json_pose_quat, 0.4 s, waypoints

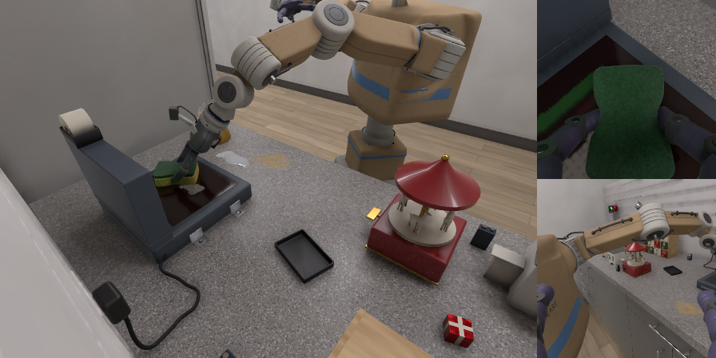R 309 -76 311, -21 97 -9, 97 20 -14, 126, tips 0 -74 146, 0 74 147. L 676 422 69, 65 2 -76, 3 -100 0, 42, tips 0 32 147, 0 -26 148. Camera 483 993 455, -3 -80 -60, -100 7 -4
{"right": {"position": [0.309, -0.076, 0.311], "rotation": [0.553, -0.501, -0.542, -0.386], "gripper": 0.126, "thumb": [0.000, -0.074, 0.146], "index": [0.000, 0.074, 0.147]}, "left": {"position": [0.676, 0.422, 0.069], "rotation": [0.005, -0.937, -0.012, -0.348], "gripper": 0.042, "thumb": [0.000, 0.032, 0.147], "index": [0.000, -0.026, 0.148]}}

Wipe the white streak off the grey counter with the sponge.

{"right": {"position": [0.309, -0.076, 0.312]}, "left": {"position": [0.632, 0.464, 0.067], "rotation": [0.005, -0.937, -0.011, -0.349], "gripper": 0.027, "thumb": [0.000, 0.028, 0.146], "index": [0.000, -0.018, 0.147]}}
